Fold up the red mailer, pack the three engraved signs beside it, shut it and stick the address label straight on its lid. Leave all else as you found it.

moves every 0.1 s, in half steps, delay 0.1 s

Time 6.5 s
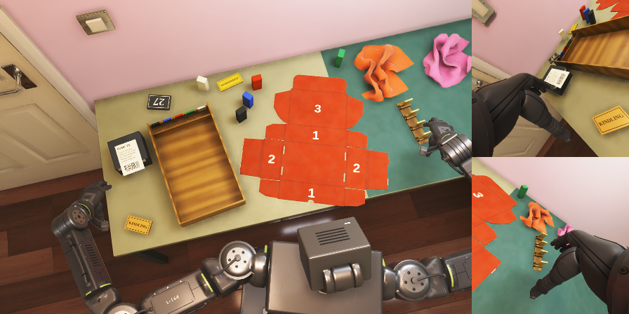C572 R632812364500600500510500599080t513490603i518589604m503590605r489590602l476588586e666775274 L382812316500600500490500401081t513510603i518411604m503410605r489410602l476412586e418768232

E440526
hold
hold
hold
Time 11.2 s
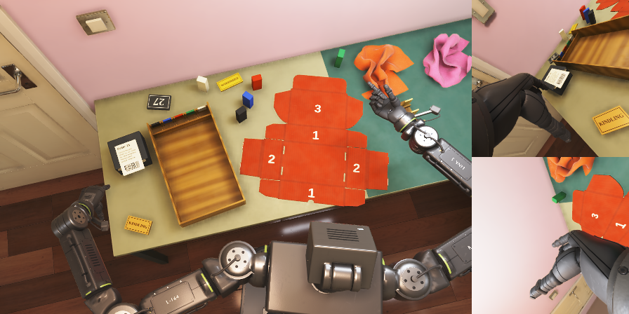C572 R590780396449446567476584549061t513489603i513589604m505537563r492534556l482533550e659778293 L382812317500600500490500401061t513511603i513411604m505463563r492466555l482467550e418768232

R585632542385594594500e474512541
R578642514385588592500e476514537
R567636491387582594500e479512530
R552624473391576593500e481516526
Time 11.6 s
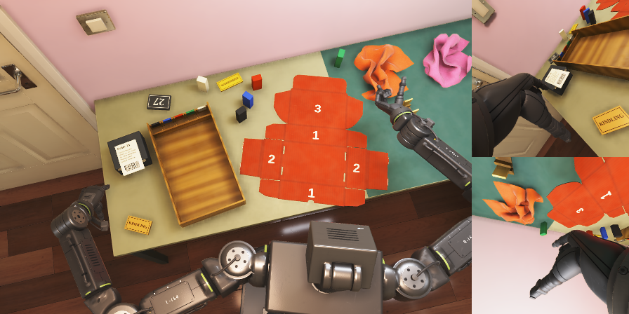C572 R605801405514492599445583515061t513489603i513589604m505537563r492534556l482533550e655779299 L382811317500600500490500401061t513511603i513411604m505463563r492466555l482467550e418768232

R528602457397570593500
R503582445400562588500
R480560438406554584500
R465538435413544579500
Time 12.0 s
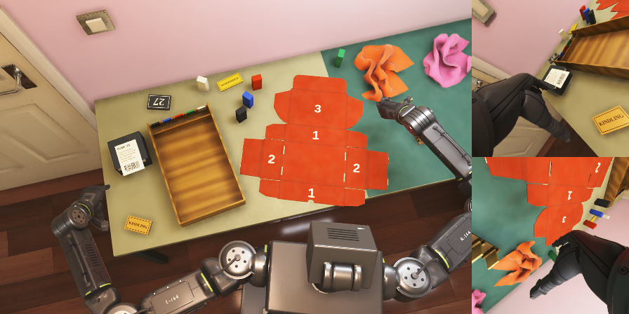C572 R611821398536558573413549503061t513489603i513589604m505537563r492534556l482533550e652782303 L382812317500600500490500401061t513511603i513411604m505463563r492466555l482467550e418768232

R455518436421536574500
R454502442428528567500
R453488448436522561500
R457480456445516554500
